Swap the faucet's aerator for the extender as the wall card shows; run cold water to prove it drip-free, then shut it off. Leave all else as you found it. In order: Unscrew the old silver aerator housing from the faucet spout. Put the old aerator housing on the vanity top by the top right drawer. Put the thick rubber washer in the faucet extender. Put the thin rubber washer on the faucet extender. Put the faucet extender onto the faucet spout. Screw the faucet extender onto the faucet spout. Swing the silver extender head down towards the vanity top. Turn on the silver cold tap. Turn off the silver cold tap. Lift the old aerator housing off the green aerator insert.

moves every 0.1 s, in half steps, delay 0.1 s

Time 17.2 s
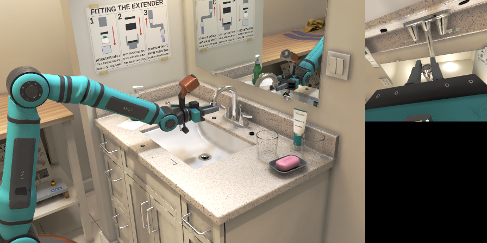C524 R527657637592500539461499592023

R498494494499544498500
R498494494499552498500
R497492492497560499500
R499492492498574501500
R497492491498582501500
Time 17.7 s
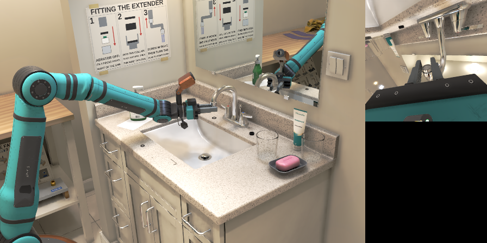C524 R527657636600500499501499600023

R497492491498588501500
R495494491498586501500
R494494494498570501500
R494494496498548501500
R497494497498526501500
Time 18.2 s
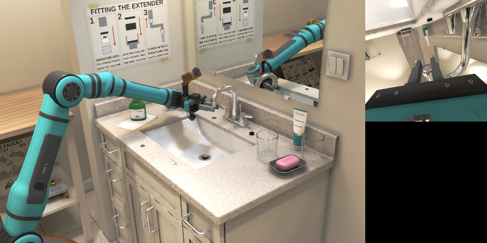C524 R526657634577501436564500577023

hold
hold
hold
R497494499497500499513
hold
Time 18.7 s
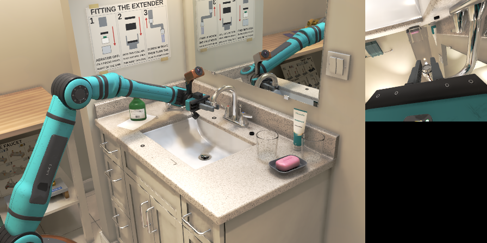C524 R526657633569501428572500569023

hold
hold
R498498501500490500500
R498498501502472499500
R501494502502448499500
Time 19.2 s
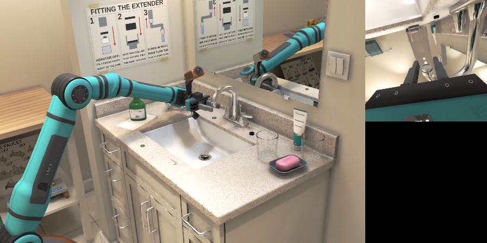C524 R526657634571500429571501571036

R503492503502424499500
R504494505500408500500
R500498506500402500500
R495500508501408502500
R495502508501420502500
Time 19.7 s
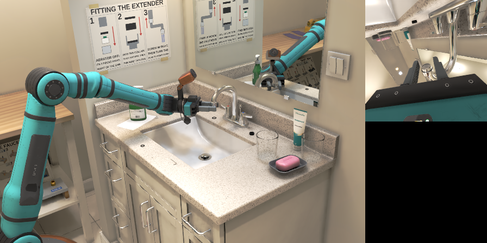C524 R527656635598499480520500598036

R494502506499432503500
R496502506499442503500
R494498502501450502500
R494498502501456502500
R494498502500460500500
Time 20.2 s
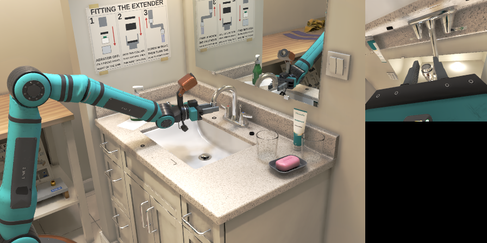C524 R527656637595500532468500595036

R496496501500460500500
R496496501500460500500
R496496501500458500500
R494496502500456500500
R494498502500450500500
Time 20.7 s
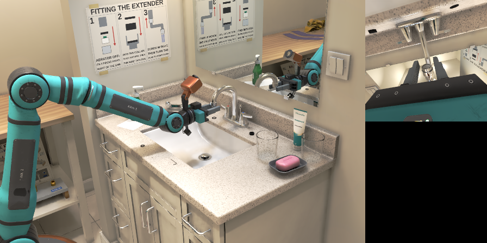C524 R526656637579500561439500579036

R492498503500442500500
R492498503500430500500
R491498503501418502500
R488498502501408502500
R487500500501410502500
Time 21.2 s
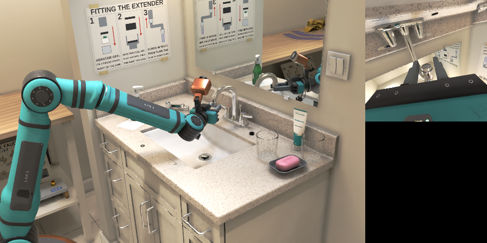C524 R525656639541500591409500541036

R490498497500424500500
R492496496502448499464
hold
R495494498502490499500
hold
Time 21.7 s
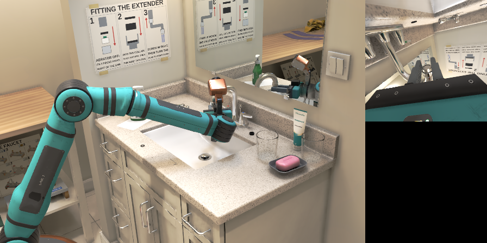C524 R523657639491501600400499491023

R497494499502506499500
R499492498502520499500
R502492499502542499500
R506492498501566497500
R508492497501582497500
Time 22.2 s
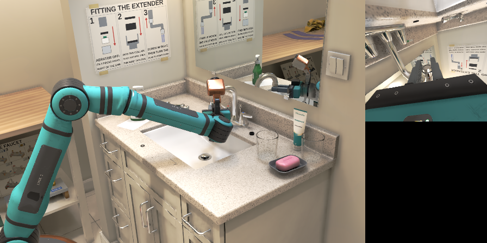C524 R524657639502501600400499502023

R507492495501584497500
R504492494502576499500
R502492495500566500500
R500492494499556498500
R500492494499548498500
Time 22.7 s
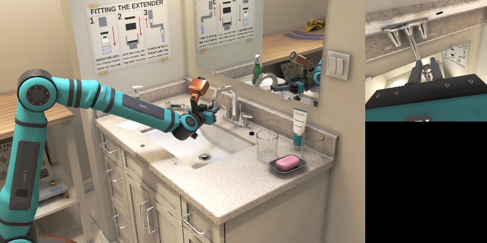C524 R526657638562500579421499562023

R498492494499540498500
R498492494500536500500
R499492496500536500500
R499492496499536498500
R497492497499534498500
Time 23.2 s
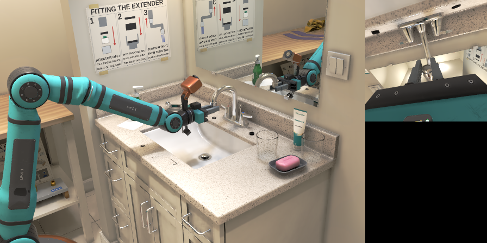C524 R527657637585501552448500585023

R497492497499534498500
R496492495499538498500
R498492494499542498500
R498492494499548498500
R497492492499556498500
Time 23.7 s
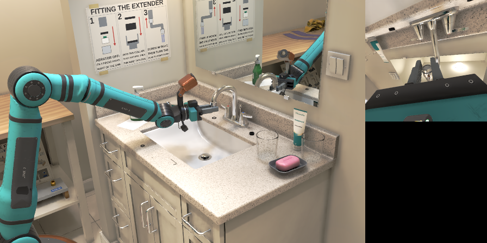C524 R527657636597500523477500597023

R497490492500566500500
R497490491500578500500
R495492491500586500500
R495492491497590499500
R493492492498580501500
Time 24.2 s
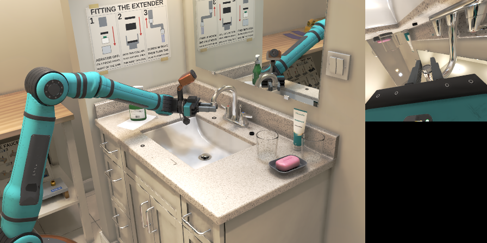C524 R527657634594501466534499594023

R494492494498560501500
R494492496498536501500
hold
R497492499498506501500
hold
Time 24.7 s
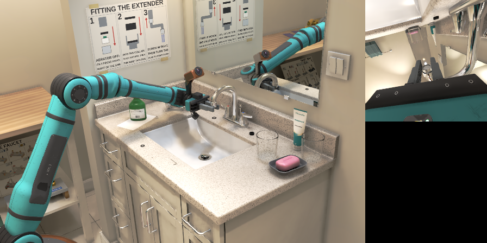C524 R526657633570501429571500570023

hold
R496494499499500498513
hold
hold
hold
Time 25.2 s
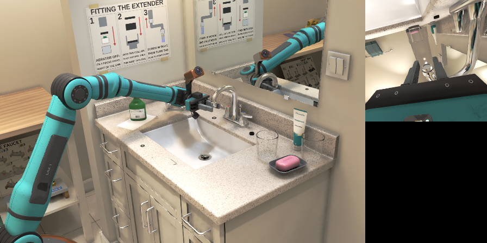C524 R525656633570500428572500570036

R500498500500498500500
R500498500500482500500
R500496500500462500500
R503494501500434500500
R504494505500414500500
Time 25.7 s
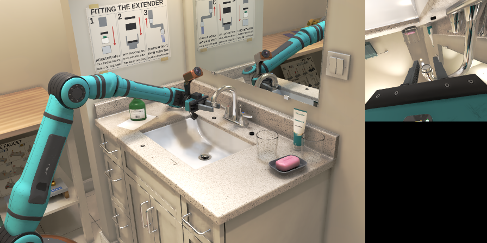C524 R526656634577500436564500577036

R500496506500404500500
R497500510501404502500
R495502508501414502500
R494502506501426502500
R494502506501438502500
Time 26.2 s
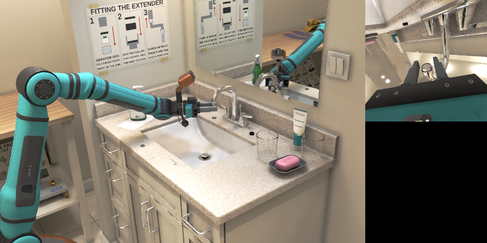C524 R527656636600499500500500600036

R495500504499446503500
R495500504499452503500
R494500502501456502500
R494498502500460500500
R496496499500462500500
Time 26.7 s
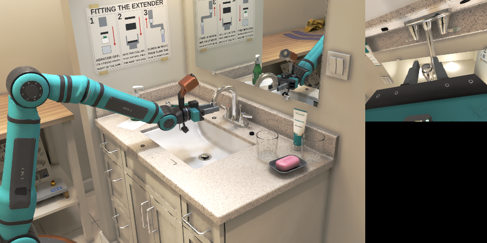C524 R526656637591500542458500591036

R496496501500460500500
R496496501500458500500
R494498502500452500500
R492498503500446500500
R492498503501436502500
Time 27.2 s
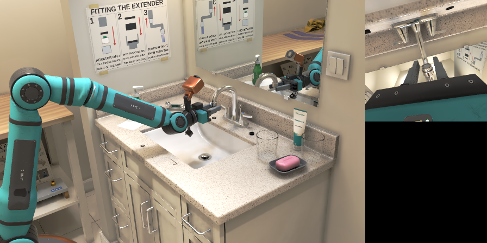C524 R526656638572500569431501572036

R491498505501426502500
R491498503500412500500
R487500500500406500500
R488500496500416500500
R490498495503436501464
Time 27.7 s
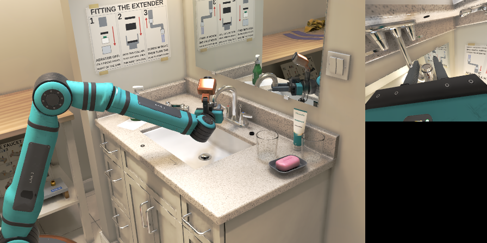C524 R524656639520501598402500520036

R492494496502462499500
R495494498502482499500
hold
R497494499502502499500
R499494498502514499500
